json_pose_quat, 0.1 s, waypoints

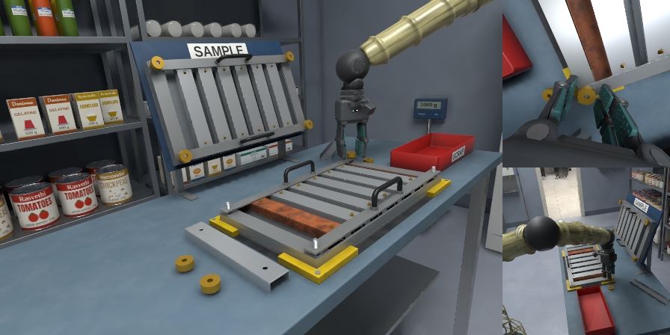R 763 -400 59, 1 0 -100, 85 52 1, 40. Base. Camera 577 499 295, 48 -83 -29, -87 -48 -8
{"arm": {"position": [0.763, -0.400, 0.059], "rotation": [0.002, 0.488, 0.873, 0.002], "gripper": 0.040}, "base": [0.000, 0.000, 0.000]}

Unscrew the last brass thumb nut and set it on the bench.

{"arm": {"position": [0.764, -0.399, 0.059], "rotation": [0.003, 0.743, 0.670, 0.002]}}
